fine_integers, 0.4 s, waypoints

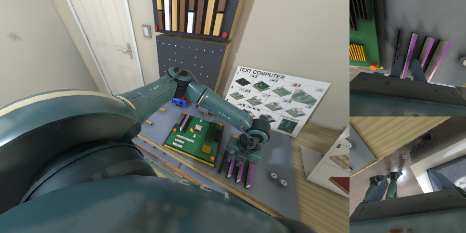R 362 -380 216, 0 0 -100, 0 -100 0, 110. L 429 44 49, 0 0 -100, 25 -97 0, 26. Base. Head 46 44. Camera 86 59 543, 50 51 -70, 72 -69 0
36187,-38049,21599,-31409,0,-1,11000,42864,4399,4899,31153,4026,-77,2600,0,0,0,8048,7753

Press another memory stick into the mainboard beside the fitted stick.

36182,-38049,21594,-31409,-1,-3,11000,42891,4422,4454,31153,4030,-54,0,4,-3,-2,8023,7749
